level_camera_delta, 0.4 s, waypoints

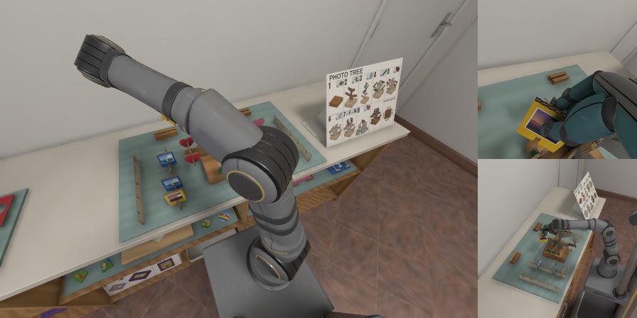R -216 301 439, -24 95 19, 62 0 78, 3, tips 13 32 105, 18 47 106, 3 48 105. Base. Head -23 51. Camera 577, 0 78 63, 100 0 0

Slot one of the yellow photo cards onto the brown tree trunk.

R557476485500539500497t502506499i500496499m500497499 B500500500 E501500
